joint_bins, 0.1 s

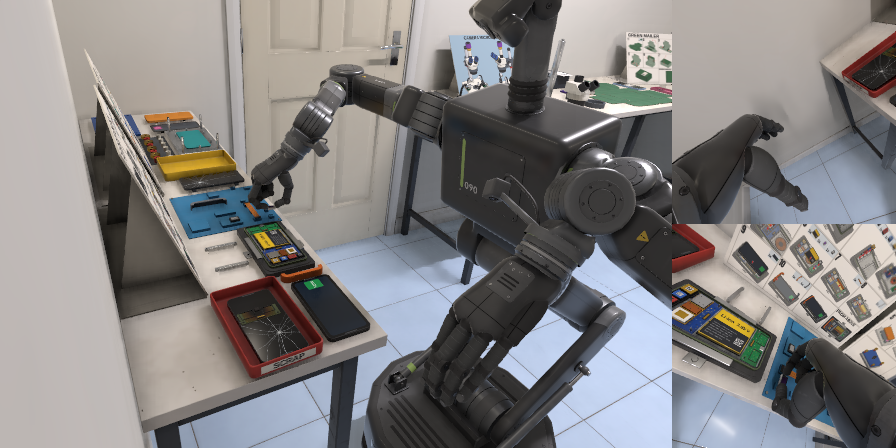R joints 124 88 -117 135 -125 67 -117, 419 -340 829, 0 0 -100, 99 -14 0, 6, tips 18 31 107, 18 61 108, 6 45 63, -10 43 56, -22 42 51. L joints 69 68 -32 127 68 -95 47, 453 301 939, 0 0 -100, -100 0 0, 96, tips 15 12 123, 21 -106 124, 4 -106 125, -13 -107 122, -28 -104 102. Torso joints 171. Base. Camera 815 553 1341, -47 -73 -49, -85 52 6

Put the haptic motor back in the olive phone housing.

126 119 129 126 129 126 132 0 128 128 128 128 128 128 128 128 128 128 128 128 128 128 128 128 128 128 128 128 128 128 255 128 128 128 128 128 128 128 128 128 128 128 128 128 128 128 128 128 128 128
